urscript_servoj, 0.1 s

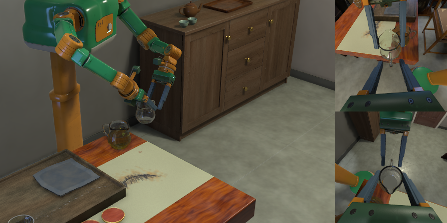R joints 92 57 -127 85 -27 44 -98, 384 -144 143, 8 70 -71, 99 -10 1, 62. L joints 42 4 -43 66 -113 74 -62, 389 -89 121, -5 -68 -73, -100 9 -2, 48. Torso joints 855. Camera 1130 -1630 1002, -36 81 -47, 91 41 1
servoj([1.5999, 0.9868, -2.2215, 1.4815, -0.4628, 0.7600, -1.7191]) # right
rq_move(58) # right
servoj([0.7392, 0.0656, -0.7488, 1.1573, -1.9745, 1.2910, -1.0814]) # left
rq_move(102) # left
set_torso([0.855])

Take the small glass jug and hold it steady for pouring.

rq_move(90) # right
servoj([0.7368, 0.0532, -0.7547, 1.1397, -1.9805, 1.2761, -1.0876]) # left
